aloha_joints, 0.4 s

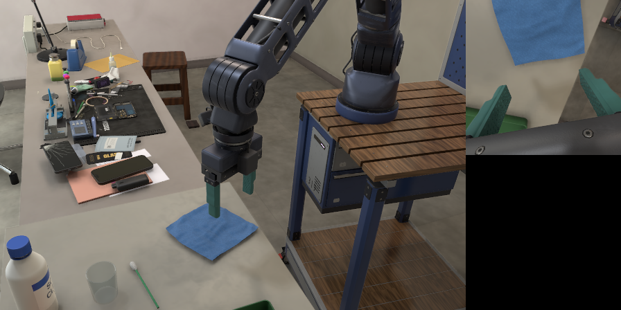R joints -50 39 -11 86 9 56 91, 738 461 973, 0 0 -100, -82 -57 0, 85. Camera 899 1084 1459, -21 -83 -52, -97 24 2
[-0.869, 0.681, -0.200, 1.508, 0.151, 0.970, 1.587, 0.77]

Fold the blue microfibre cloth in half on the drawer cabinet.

[-0.792, 0.804, -0.193, 1.414, 0.170, 0.944, 1.532, 0.29]
